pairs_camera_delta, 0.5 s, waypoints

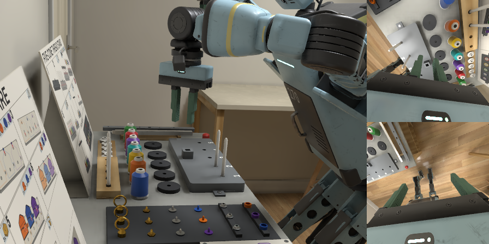R 66 -314 1410, -7 97 25, -7 -26 96, 110. L -1 -11 991, -6 96 26, -91 -16 39, 26. Base. Camera 383, 7 -97 -25

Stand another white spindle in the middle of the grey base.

R: position x=+0 y=+0 z=+0 | L: position x=-161 y=-2 z=-48 | base forward=+0 left=+0 turn_left=+0.0
